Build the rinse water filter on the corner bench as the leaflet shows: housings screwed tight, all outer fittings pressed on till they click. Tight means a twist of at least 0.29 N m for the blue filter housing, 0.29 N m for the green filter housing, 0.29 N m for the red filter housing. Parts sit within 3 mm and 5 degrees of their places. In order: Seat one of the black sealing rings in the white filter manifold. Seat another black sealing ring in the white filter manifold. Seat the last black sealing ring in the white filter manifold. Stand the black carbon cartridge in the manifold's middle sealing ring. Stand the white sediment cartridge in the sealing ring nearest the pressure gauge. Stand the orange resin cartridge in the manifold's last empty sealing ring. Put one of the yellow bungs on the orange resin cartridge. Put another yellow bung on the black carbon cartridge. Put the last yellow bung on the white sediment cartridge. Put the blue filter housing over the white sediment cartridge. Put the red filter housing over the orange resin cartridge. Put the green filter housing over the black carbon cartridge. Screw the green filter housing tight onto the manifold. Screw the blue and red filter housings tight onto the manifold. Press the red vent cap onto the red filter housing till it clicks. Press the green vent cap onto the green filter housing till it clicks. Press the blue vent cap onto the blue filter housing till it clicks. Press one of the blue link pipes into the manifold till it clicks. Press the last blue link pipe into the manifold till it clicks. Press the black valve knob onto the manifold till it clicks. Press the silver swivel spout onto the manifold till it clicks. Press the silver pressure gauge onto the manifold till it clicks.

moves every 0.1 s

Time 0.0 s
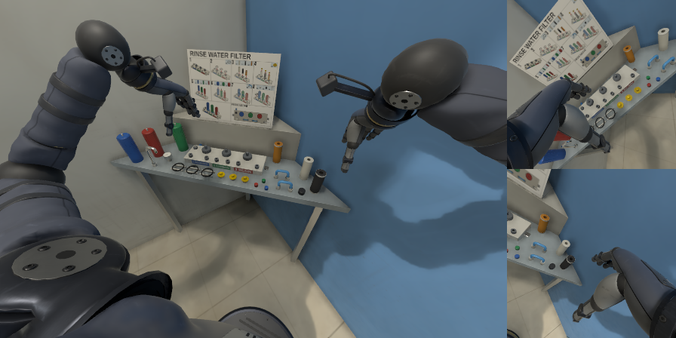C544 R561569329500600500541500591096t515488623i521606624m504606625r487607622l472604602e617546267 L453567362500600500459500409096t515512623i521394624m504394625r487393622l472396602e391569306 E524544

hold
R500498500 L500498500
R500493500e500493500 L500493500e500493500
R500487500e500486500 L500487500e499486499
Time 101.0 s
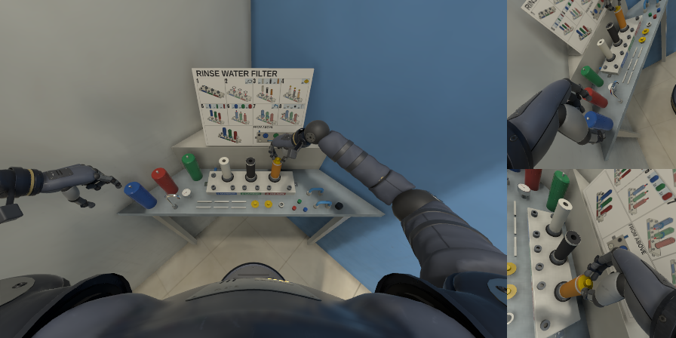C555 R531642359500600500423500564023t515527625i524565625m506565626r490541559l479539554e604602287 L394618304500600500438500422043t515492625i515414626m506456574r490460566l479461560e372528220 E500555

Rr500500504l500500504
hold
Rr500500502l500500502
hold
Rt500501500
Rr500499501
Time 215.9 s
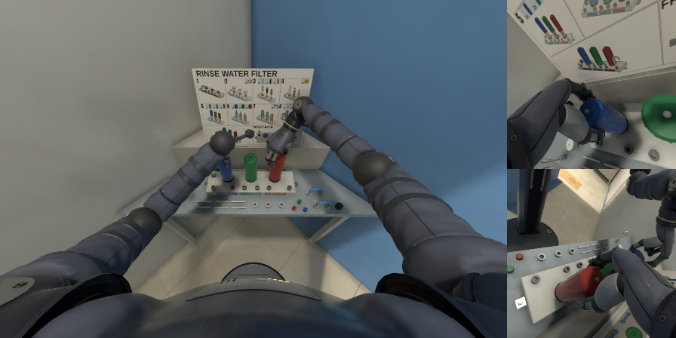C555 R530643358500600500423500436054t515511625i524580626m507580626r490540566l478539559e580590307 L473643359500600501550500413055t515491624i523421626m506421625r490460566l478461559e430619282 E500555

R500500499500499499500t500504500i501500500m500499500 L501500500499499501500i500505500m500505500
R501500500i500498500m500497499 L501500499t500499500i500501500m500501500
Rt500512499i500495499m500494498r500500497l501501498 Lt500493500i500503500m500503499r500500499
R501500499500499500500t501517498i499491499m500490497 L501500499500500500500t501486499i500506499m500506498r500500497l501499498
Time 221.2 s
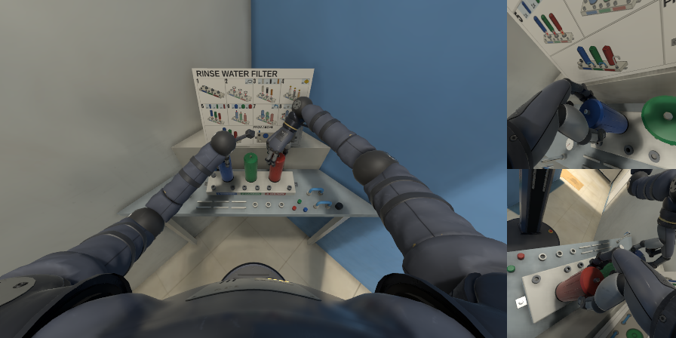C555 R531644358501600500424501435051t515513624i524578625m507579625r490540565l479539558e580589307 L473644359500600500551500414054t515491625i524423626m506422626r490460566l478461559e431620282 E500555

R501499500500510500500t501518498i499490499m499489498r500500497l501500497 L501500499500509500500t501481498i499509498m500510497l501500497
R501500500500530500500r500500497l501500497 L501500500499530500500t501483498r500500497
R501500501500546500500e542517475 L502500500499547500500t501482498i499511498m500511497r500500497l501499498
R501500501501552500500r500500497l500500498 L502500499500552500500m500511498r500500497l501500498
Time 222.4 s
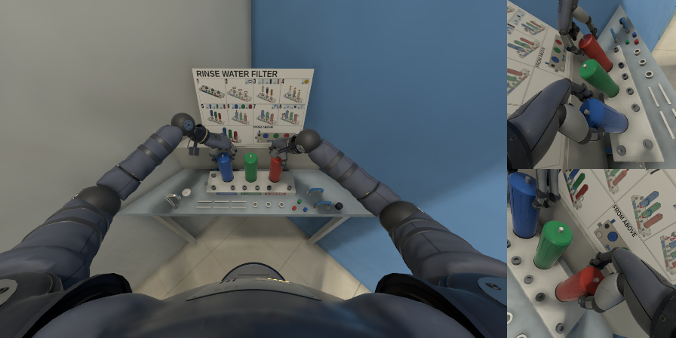C555 R531644359500600499465501594050t516513625i524578626m506579625r490541556l479541551e598611283 L474644359499600500402499482050t516489625i524424626m506424626r490459557l478459552e410601290 E500555

R502500501501553499500 L499500499500553500500
R503500500501553499500 L499500500500553500500r499499499l500500499
R503500500500549499500 L499500500499549500500
R502500500500531499500t498518497m500490498r500501500 L500500500499531500500
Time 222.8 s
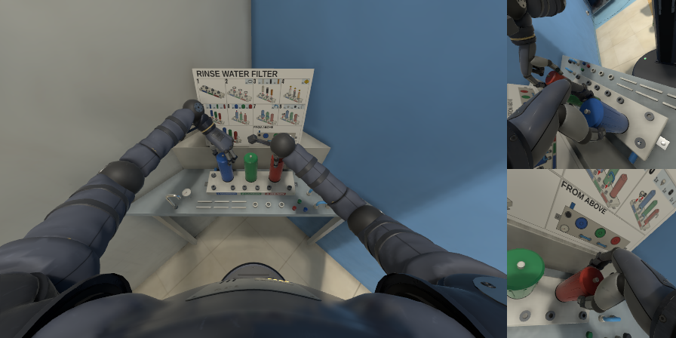C555 R531644359499600500541500591050t517513625i524578626m506578625r490542556l478542551e579618284 L474644359501600500417501555050t516489625i524423626m506424626r490458556l478458551e426593304 E500555

L500499501
L500499500500502501500
Lt497482498r500499500
Rt498514498i499493499m500493498 Lt498486499i499508499m500508498
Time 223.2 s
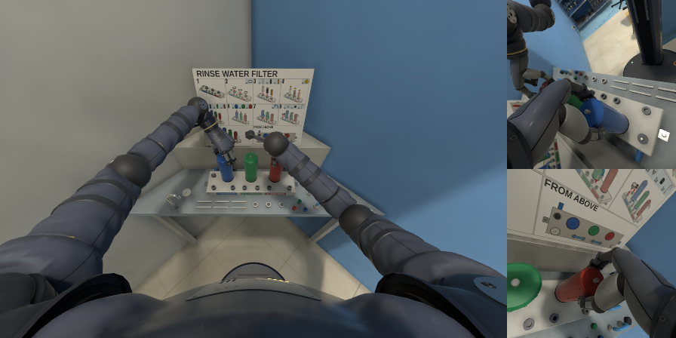C555 R531644359500600500550500587051t516512624i524577626m507578625r490543556l478542551e576619284 L474644358501600500423501563050t516489625i524423626m506424626r490458556l478458551e428591305 E500555

Rt499505500i500498500m500498500 L500500501t500495500i500503500m500503500r500499500
R502500499500500499500t500499500i500501500m500501500 L500500501500501501500t501501500i500499500m500499500r500501500
Rt500498500i500502500m500502500 Lt500502500i500498500m500498500r500501500
R501500500500496500500t499497500i500503500m500503500 L500500501500497500500t500503500i500497500m500497500
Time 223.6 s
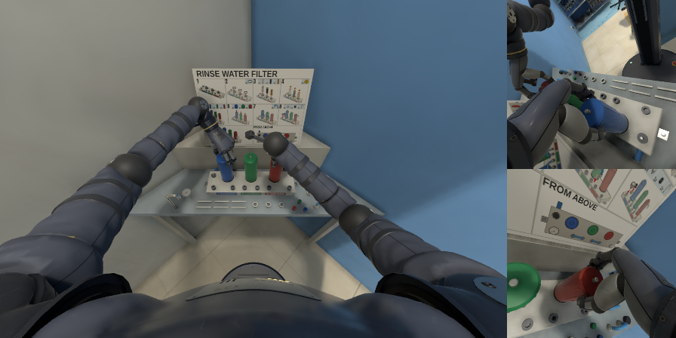C555 R531644359501600500551499586054t517510625i525579626m507579626r490543556l478542551e576619285 L474644359500600500423500564054t517490625i525421626m506422626r490458556l478458551e429591306 E500555

R499500501500477500500t499497500i500504500m500505500 L500500500500478500500t500504500i500496500m500496500
R499500500499458500500t499496500i499506500m500506500r500498504l500498504e541491495 L499500500500458501500t499504500i499492500m500492500r500501504l501501504
R499500499499449500500t499497500r500499504l500499503 L499500499500449500500t499500500i499494500m500494500l500501503
R498499499500447501500t499500500r500498507l501498505 L500499499501448499500i499497499m500497499r500501507l501502505
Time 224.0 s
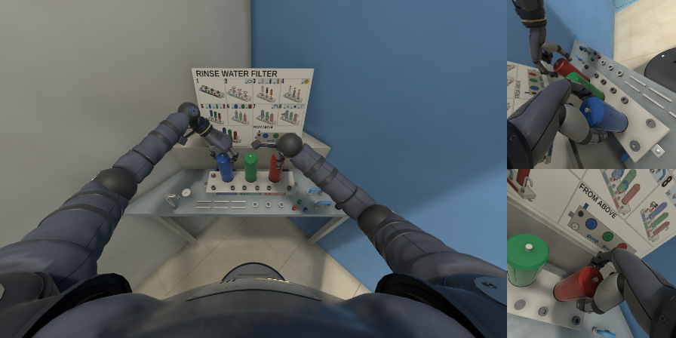C555 R531645359502600499501501600064t516506625i524585626m507586626r490541559l478540553e590615283 L473644359499600500401499517065t516494625i524414626m506415626r490459559l478459553e416598297 E500555

R499499499500447502500m499500500l501499503 L500499500501448500500l500501503
R500499499500448501500t500502500r500500503l500500502 L501500500500449500500t499499500r500501504l500500503
R500499500500450501500r500500502l500500502 L501500500500451499500r500500502l500500503e490520473
R499499500499451502500t500501500r500500502 L500500501501452499500r500500502l501500502
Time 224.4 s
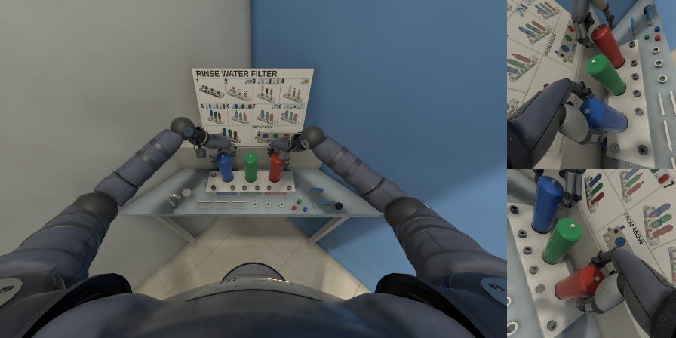C555 R531645359502600500431502572064t515507625i524586626m506586626r490541564l478540557e602606285 L473644359499600499417499444063t515492625i523414625m506414625r490460564l478460557e407605284 E500555

R499499500499452502500r500500502l500500502e500479520 L500500501501452500500r500500502
R499499500500452502500l500500502 L500500500501452500500l501500501e517522488
R499499500500451501500r500500501 L500500500500451500500
R499499500500449501500 L500500500500449500500
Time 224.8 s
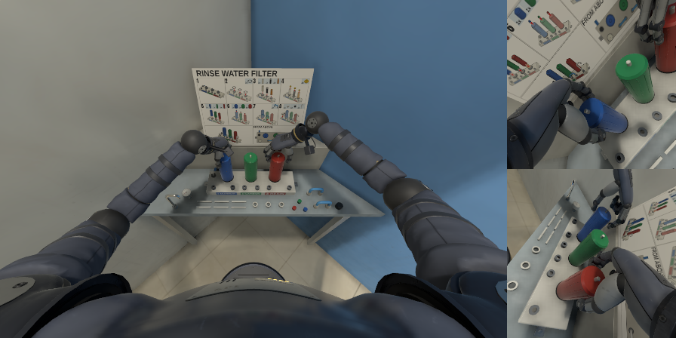C555 R531644359501600500401501517063t515507625i524586626m506586626r490541566l478539559e598598295 L473644359500600500467500406063t515492625i523414625m506414625r490460566l479461559e413615279 E500555

R499499500499448501500t500504500i500496500m500495500 L500500500500448501500t500496500i500506500m500505500
R500499500499448501500 L500501500500448501500
R500499500500459500500t500504500i500496500m500495500 L500500500500459501500t500496500i500506500m500505500
R499499500500480500500t500504500i500496500m500495500 L500500499499480501500t500501500i500505500m500505500
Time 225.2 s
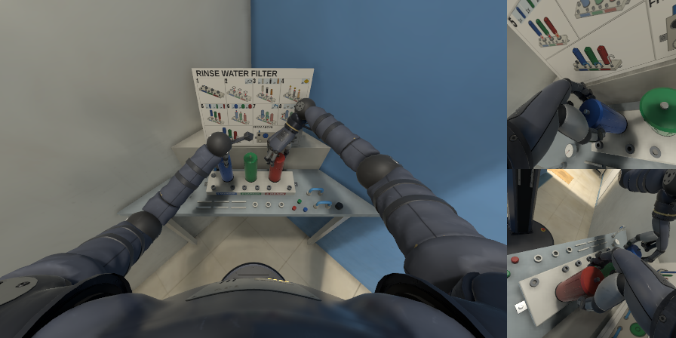C555 R531644358500600500421500439056t515511625i524582626m506581626r490540566l478539559e581590306 L473644359501600501546500411056t515490625i523420625m506419625r490460566l479461559e431621280 E500555

Rt500504500i500495500m500499500 Li500505500m500505500
R501499499t500499500i500495500 L501500500i500505500m500505500
R501499499500500499500t500502499i500499499m500498499 L502500500500500501500t500498500i500501500m500501500
Rt500509499i500496499m500494498r500500498l501500499 L501500499t501490500i500503500m500503499r500500498l500500499
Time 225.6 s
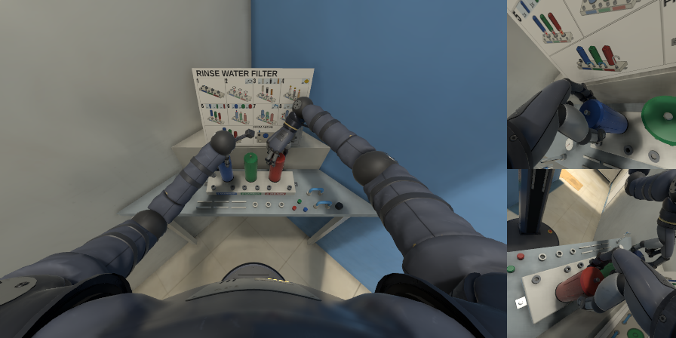C555 R531644358500600500423500436054t515511625i524579626m506581626r490540566l478539559e580590307 L473644360500600500550500414054t515492625i524423625m506423625r490460566l479461559e433621281 E500555

R501500500t501516498i499493499m500491498r500500497l501500497 Lt501483498i500506499m500506498r500500497l500500497
Rt501518498i499492499m500491498 L501500499t501483498i499508499m500508498
R500499500500511500500t501518498i499491499m500489498r500500497l501500497 L501500500500511500500t501482498i499511499m500510498r500500497l501500497
R500500500500532500500r500500497 L501500500500532500500m500511498r500500497e468494495
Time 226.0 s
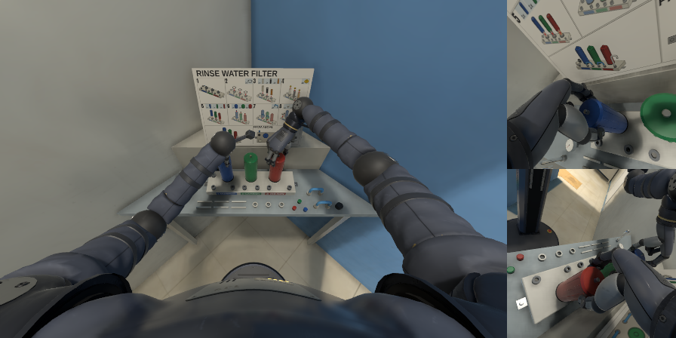C555 R531644358501600500422500437051t515513624i523579625m506579625r490540563l479539557e581591306 L473644359500600500549500413051t514488624i524423625m506422625r490460563l479460557e432621280 E500555

R501500501501548500500l500500498 L501500500500548500500l501499498
R501500501501553500500m500490498r500500497l500500498e544517469 L501500499499552500500r500500497l500500498
R501500501501552501500 L501500499499552500500
R501500501501551501500r500501497l500501498e528514472 L501501499500551499500i499510498r500499497l500500498
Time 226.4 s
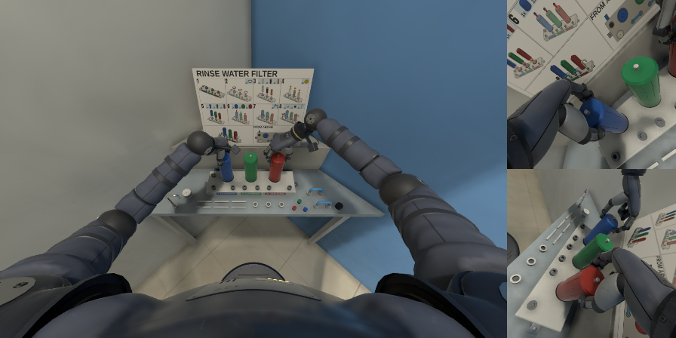C555 R530644359501600500401501511050t515513624i524578625m506579625r490540559l479540554e599598294 L474644360499600500472499404051t515489625i524424626m506423625r490460560l479460554e413614279 E500555

R500500501500550500500e510526471 L500501499500550499500
R501500501500550500500e497531473 L500501499499550499500
R502500501501551500500r500501498l500501498 L499501499499551499500r500499498l500499499
R502501501501552500500 L499501499499552500500
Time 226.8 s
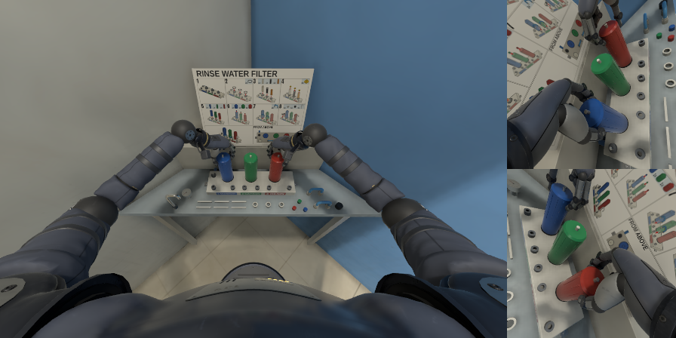C555 R530644359500600499436501577050t516514624i524579625m506579625r490541557l478541552e600609283 L474644359500600500413500450051t515489625i524424625m506424625r490459558l479460552e407605285 E500555

R502500501501552499500 L499501500500552500500
R502500501500553499500r499502499 L499501500499552500500r499499499l500499499
R502500501500553499500 L499501500499553500500
R503500501501553499500 L500501500499554500500
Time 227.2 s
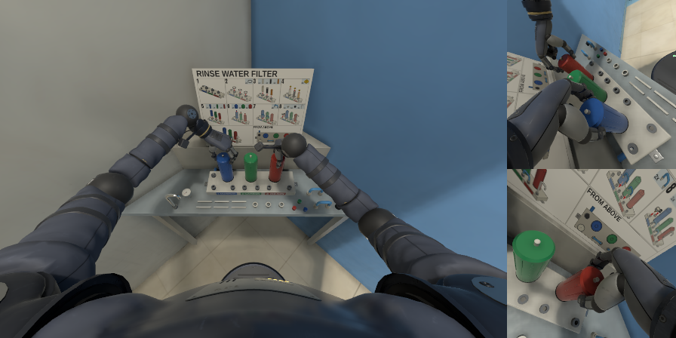C555 R531645359500600499500501600050t517514624i524579625m506579625r490543556l478541551e586618282 L474644359500600500401500517050t516489625i524423625m506424625r490458556l478458551e418597298 E500555

R503500500501545499500e462505509 L500500500500545500500t498482498r500499500
R502500500500524499500 L500500500500524501500
hold
L500500500499501501500
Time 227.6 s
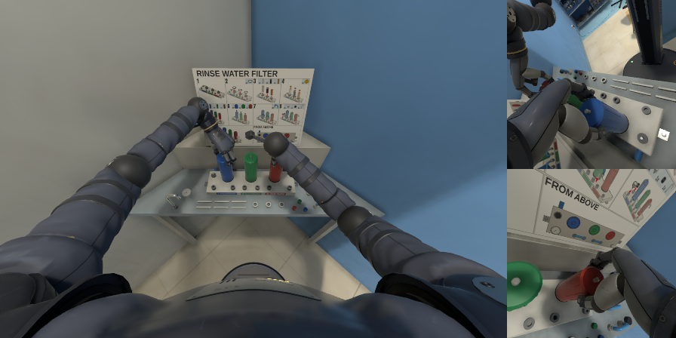C555 R531645359500600500550500587050t517513624i524578625m506579625r490543556l478541551e575619284 L474644359500600501422500563050t517489625i524423625m506424625r490457556l478458551e428591305 E500555

L500500501
Rt498518497
Lt497483498
Rt498511499i499495500m500494499 Lt498489499i499506499m500506499
R503500500500500500500t500502500i500499500m500499500 L500500501500501500500t500498500i500501500m500501500
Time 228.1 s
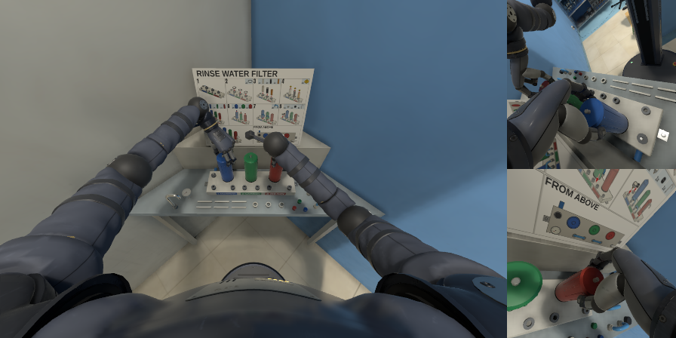C555 R531645359500600500550500587051t517513624i524579626m507579625r490543556l478541551e575619284 L474644359500600500423500563051t516489625i524423625m506423626r490457556l478458551e429591306 E500555

Rt500499500i500501500m500501500 Lt500501500i500499500m500499500
R502500500t500498500i500503500m500503500 Lt500503500i500498500m500498500
R501500500500492499500t499497500i500504500m500504500 L501500500500492501500t500504500i500497500m500497500
R499500501500471500500t499496500i500506500m500506500r500499501l500499501 L500500500500472501500t499506500i500493500m500492500r500501501l500501501
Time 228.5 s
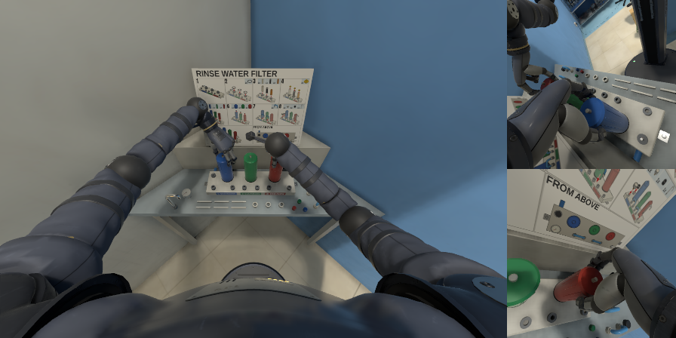C555 R531645359501600500541500591059t518509625i524582626m507582626r490543556l478541551e576619283 L474644359500600500417500555058t517492625i525419625m506420626r490457556l478458551e427592305 E500555

R498500501500454500500t497497500r500499502l501497503e544490494 L499501500500455500500t499503500i499494500m500493500r500502504
R499500499500447500500r500498506l500499504 L499500499500448500500t499500500l501502505
R499499498500447501500t498500500r500499504l501499503 L500499499500447500500t499498500r500501507l501501503
R499499499499448501500t499501500r500499507l501500505 L501499500501449500500l501501506
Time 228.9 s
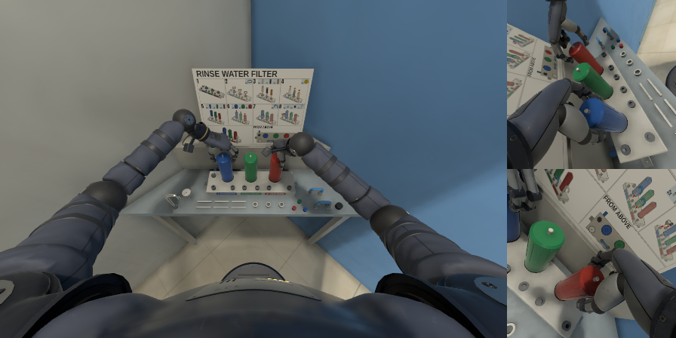C555 R531645359502600500466501594064t515507625i524586625m507586625r490541561l478539555e594614282 L473645359499600499402499482065t515493625i524414625m506414626r490460562l479460555e412601292 E500555

R500499500499449501500r500499505 L501500501501450499500r500500504
R500499501500449502500r500499503l500500503 L500501501501450499500r500500502l500501504e495524473
R499499500500449502500r500500502l500500502 L500500500500450500500r500500502l500500502
R500499500500450502500r500500501 L500500500500450500500l500500501e514524483
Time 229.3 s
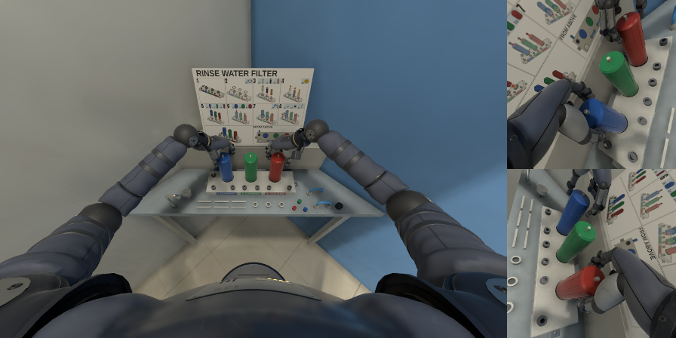C555 R531645359502600500410502544064t515507625i524586625m507586625r490540566l478539559e602604287 L473644359500600499441499419064t515493625i524414625m506414626r490460566l479461559e408609281 E500555

R500499500500450502500 L499500500501450500500
R499499500499449501500 L500501500500449500500
R498499500499448501500t500503500i500496500m500496500 L500500501500447501500t500497500i500504500m500504500
R499499500499447501500t500504500i500495500m500495500 L500500500500447501500t500496500i500505500m500505500
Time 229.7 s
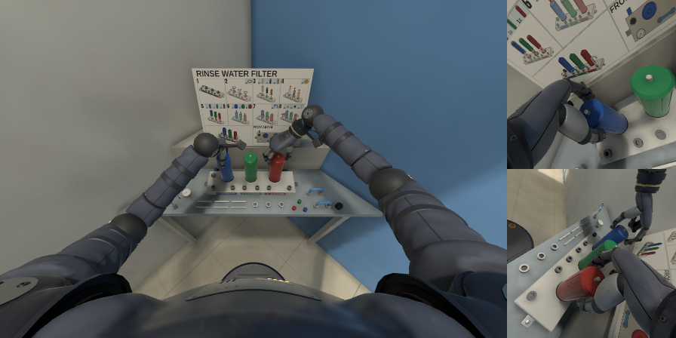C555 R531645358500600500405500468060t515509625i524584625m507584626r490540566l479539559e591597299 L473644360501600500515500401061t515492625i524416625m506416626r490459566l479461560e421619278 E500555

R500499500500451500500t500504500m500495500 L500501499500451501500i500505500m500505500
R500498500500470500500t500504500i500495500m500495500 L500500499499469501500t500501500i500505500m500505500
R500499499500489500500t500504500i500495500m500500499 Li500505500m500506500
Rt500504500i500499500m500501500 Li500505500m500506500
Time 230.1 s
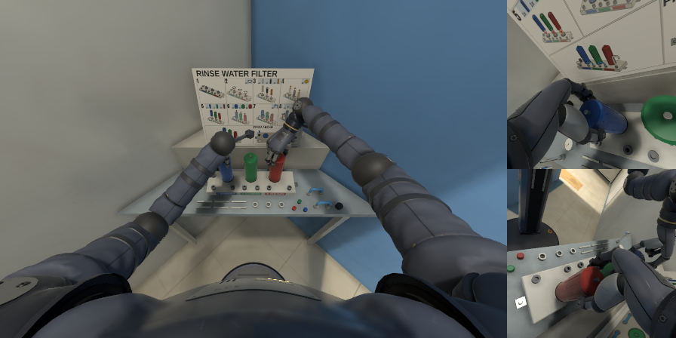C555 R531645358500600500423500436054t515512625i524580626m506581626r490540566l479539559e579591307 L473644359501600500550500414055t515492625i524422625m506421626r490459566l479461560e434622280 E500555

Ri499499500m500497500 L501500499500500501500i500505500m500506500
Rt500510499i499496499m500494499r500500498l500500498 Lt500496500i500502500m500503499
Rt501516498i499492499m500491498r500500497l501500497 Lt501489499i500504499m500505498r500500497l500500498
Rt501517498i499491499m500491498 L501501498499499500500t501483499i499507499m500508497l501500497
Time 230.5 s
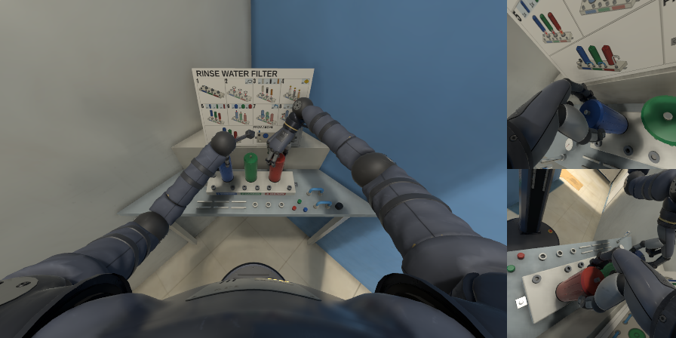C555 R531645358500600500423500436051t515513625i524579625m507580625r490540564l479539557e579591307 L473644359500600500551500414052t515490624i524423625m506423626r490459565l478461558e434622280 E500555

R500499500500503500500t501518497i499490499m500490498r500500497l501501497 L501500499499503500500t501484498i499508498m500509497r500500497
R500500500500521500500r500500497 L501500500500522500500t501483498i499511498m500512497r500500497l501499497
R500500501500542500500l501501498e539517478 L501501499500542500500r500500497e459492493
R501500501500551500500m499490498r500500497l500500498 L502500499500551500500t501482498i499510499r500500497l500500498
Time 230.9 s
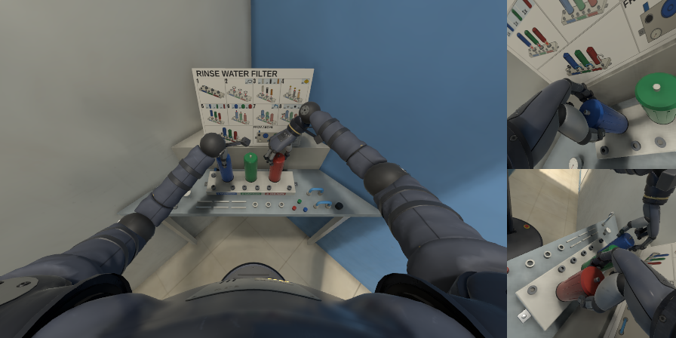C555 R531645359501600500404501472051t515514624i524579625m507580625r490540561l479540554e588595302 L473644360500600500511500401051t515489624i524424625m506424625r490460561l479460555e426620279 E500555

R501500501500552500500 L502500499500553500500r500500497l500500498
R500500501501552500500r500501497l500500498 L501500499500552500500
R501500501501551500500e523516472 L501501499500550499500r500499497l500499498
R502500501501550500500 L500501499499549499500
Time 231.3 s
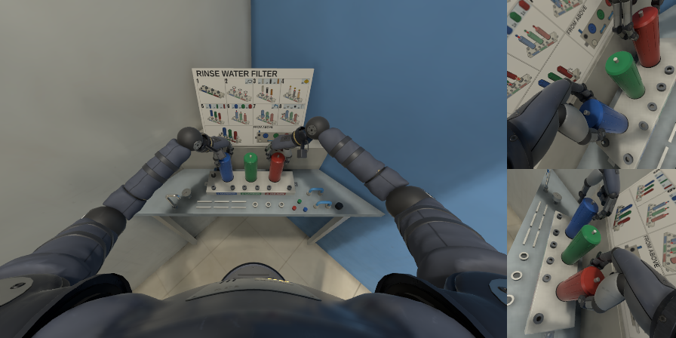C555 R530645359501600499412501547051t516514624i524579625m506580625r490541558l479540552e601602290 L474645359499600500438500421051t515489624i524424625m506424625r490459558l479460553e410612280 E500555

R502500502501549500500t500518498r500501498l500501499 L499501499499548499500
R502500501501549500500 L499501499500549500500m500510498r500499499l500499499
R503500501500551500500 L500501500500551500500
R503500502500553499500t499517497i499490499r499501499l500501499 L499501500499553500500
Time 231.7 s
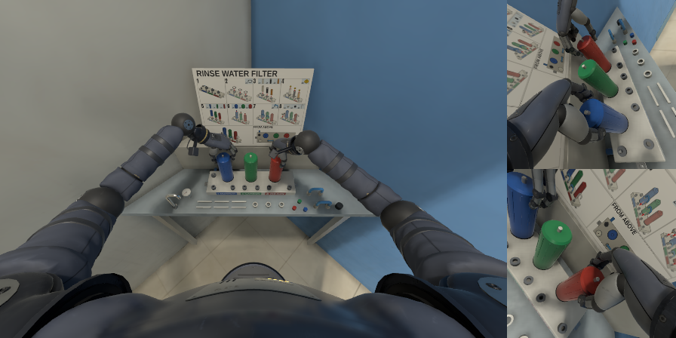C555 R531645359500600499469500595051t517514625i524579625m506580625r490542556l478541551e600609283 L474645359500600500401500485051t516489624i524424625m506424625r490458557l478458551e410603289 E500555

R503500502500553499500 L499501500499553500500t498482498r499499499
R503500501500553499500 L499501500499553500500
R503500501500552499500 L499501501500552500500
R503500500500537499500 L500500501500537501500
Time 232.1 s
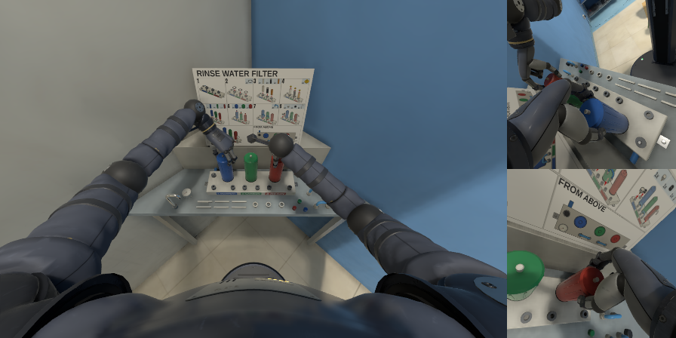C555 R531645359499600500543500590051t517513624i524578625m506579625r489543556l478542551e582617284 L474645359501600500418501557050t517489624i524424625m506424626r490457556l478458551e425594303 E500555

R503500500500516499500 L500500501500516501500
Rt497518497i499491499r500501500
hold
R503500500500499499500t497517498i499492499m500492499 Lt497485499i499510499m500510498
Rt499508500i499497500m500497500 Lt499493499i500504499m500504499
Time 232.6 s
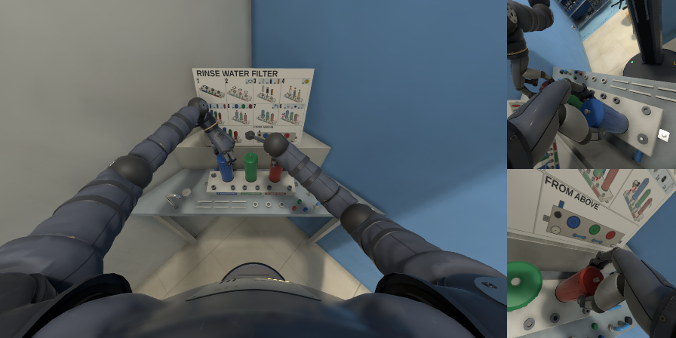C555 R531645359500600500550500587051t517513624i525578625m507579625r490543556l478542551e577618285 L474645359501600500423501563051t516489624i524424626m506424626r490457556l478458551e429592305 E500555

Rt500499500i500501500m500501500r500499500 L501500502500501501500t500501500i500499500m500499500
R503500500499500500500t500498500i500502500m500502500 Lt500502500i500498500m500498500
Rt499498500i500503500m500503500 L501500501t500503500i499498500m500498500
R499500501500485500500t499497500i500504500m500504500 L500501500500486501500t500504500i499497500m500497500
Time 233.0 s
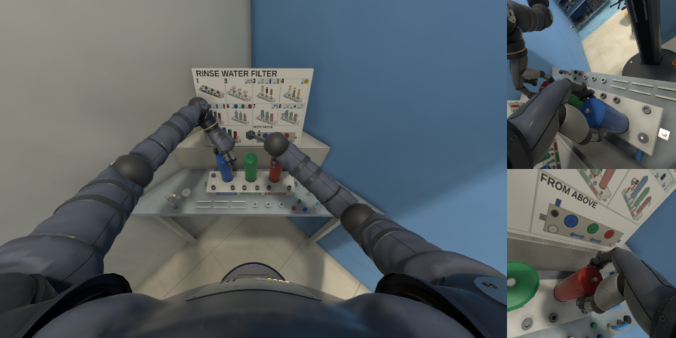C555 R531645359500600500551500586056t517509625i525580626m507581626r490542556l478542551e577618285 L474645359500600500423500564055t517491624i524421626m506422626r490457556l478458551e429592306 E500555

R498500501500465500500t498496500i500506500m500505500r500499502l500499501 L499501500500466500500t499505500i499492500m500492500r500502502l500501502
R498500499500455500500i499504500r500498506l501498505 L498500500500455500500t499502500i500494500r500501504l500501503
R498499498500452500500t498500500l500499504 L499499499500453500500t499499500
R499499499500451501500l500500504e539480499 L500499500500452500500t499497500m500499499r500501506l501502504
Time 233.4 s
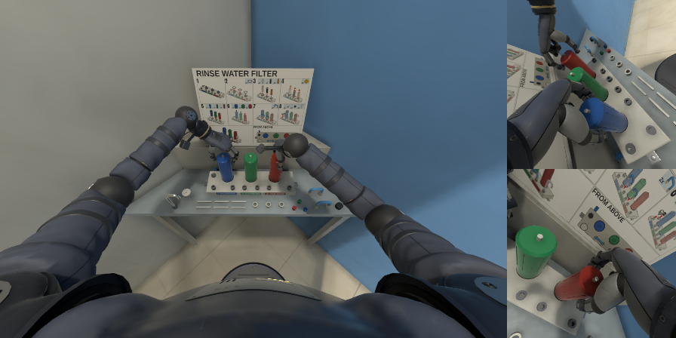C555 R531645359501600499484501599064t515506625i524586626m507585626r490540561l478540555e592615283 L474645359499600500400499501065t516494624i524414625m506414626r490459560l478459554e416600295 E500555

R500500500500451501500r500500502l501499504 L501499501500452499500
R500500500500452501500t500501500r500500502l501499504 L500500501501453499500r500501505l501501503
R499500499500452501500r500500502l501499503 L500501500501453500500r500500502
R499499500500452501500r500500502 L500500500500453500500r500500502l500500502
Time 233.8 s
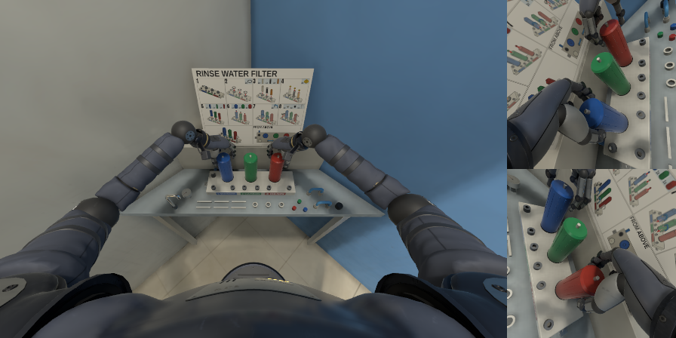C555 R531645359502600500423502564063t515507625i524586626m507585626r490540564l479539559e603605286 L473645359499600500425499434063t515492624i524414625m506414625r490460565l479461558e407606283 E500555

R499499500499452502500r500500502 L500499500500452500500
R499499500499452502500r500500502 L500500500500452500500
R499499500500451502500t500501500i500499500m500498500 L500500501500452500500t500498500i500501500m500501500
R499499500500452501500t500504500i500496500m500495500 L500500501500452500500t500495500i500505500m500505500
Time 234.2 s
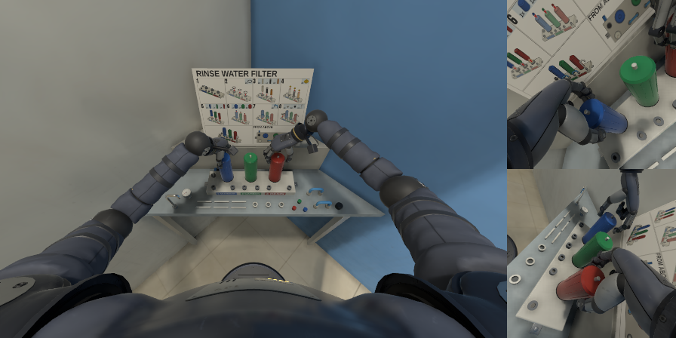C555 R531645359501600500400501496062t515508625i524585626m507584626r490540566l479539559e597598295 L473645360501600500487500401062t515492624i524415625m506415625r490460566l478461559e413614279 E500555

R499499500500453500500 L499501500500453501500
R499499499499467500500t500504500i500496500m500495500 L499501499500467501500t499500500i500505500m500505500
R499499500499486500500t500504500i500495500m499500500 L500500500500486501500t500501500i500505500m500505500
R501500500500497500500t500504500i500495500m500501500 L501500500i500505500m500505500
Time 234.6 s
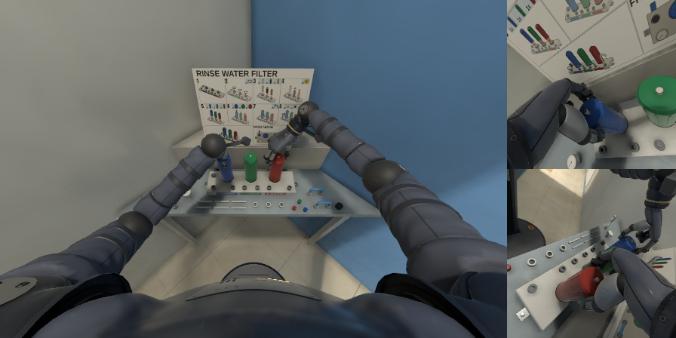C555 R530645358500600500409500458054t515511625i524580626m506581626r490540566l479539559e587594303 L473645359501600501526500403055t514492624i524422625m506422625r490460566l478461559e424619279 E500555

Rt500499500i500495500 L502500500499499501500i500505500m500505500
R501500500500500500500t500506499i500496499m500495499 Lt501499500i500501500m501500500
Rt501518498i499491499m500489498r500500497l500501498 Lt501487499i499506499m500505499r500500498l501500499
Rt502528494i499486497m499485496l501500497 Lt502475497i499510498m500510497r500500497l501499497
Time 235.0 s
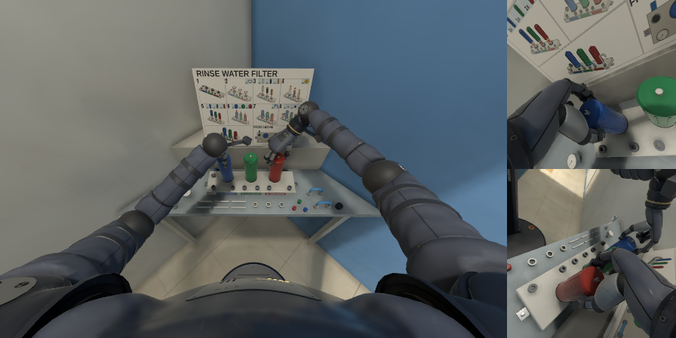C555 R531645358500600500409500458051t515513624i524579625m506580625r490540564l479540558e586594303 L473645360500600500526500404052t515490624i524424625m506423625r490460565l479461559e425619280 E500555

Rt502528494r500500497l501500497 Lt502469495i499514497m499514496
R501500500500516500500t502529493i498484497m500484496r500500497l501500498 L500500499500516500500t502471495r500500497l501499497
R500500500501538500500r500500497l500500498 L501500500500538500500t502470494i499516497m500516496r500500497
R501500500501549500500t502528494i498483497r500500497l500500498 L501500499500549500500m500515496l500500498
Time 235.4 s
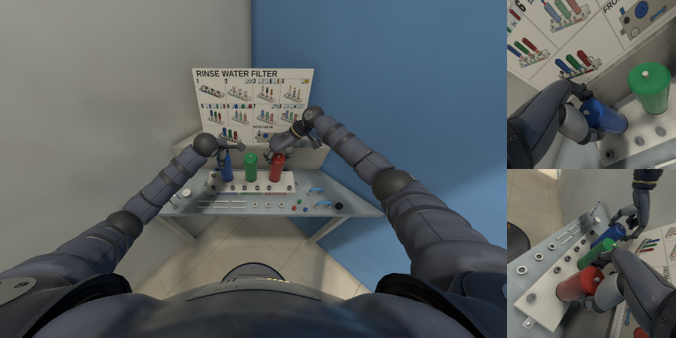C555 R531645359501600500400501493050t515514624i524579625m506580625r490540561l479539555e593597299 L474645360499600500490500400050t515489624i524424625m506424625r490460561l479460555e419617279 E500555

R501500500500552500500r500500497l500500498 L501500499500552500500r500500497l500500498
R501500501500551500500e515524469 L500501500500551499500
R501500501501550500500r500501498l500501498e501532470 L500501500500550499500r500499497l500499498
R502500501501546500500 L500500500500546499500
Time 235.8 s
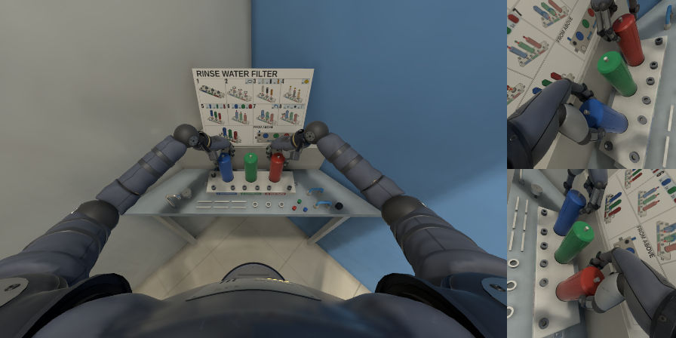C555 R531645359501600500417501556050t515514624i525578625m507579625r490540559l479540553e600607286 L474645359499600500430500428050t515489624i524425625m506424625r490460559l479460553e407607282 E500555

R502500501501538500500 L500500500500538499500
R503500502500533500500t504529494r500501498l500501499 L500500501500533500500t500470494r500499498l500499499
R504499502500532500500t508529494 L501500500500531500500
R504499502500532499500 L501500500499531500500
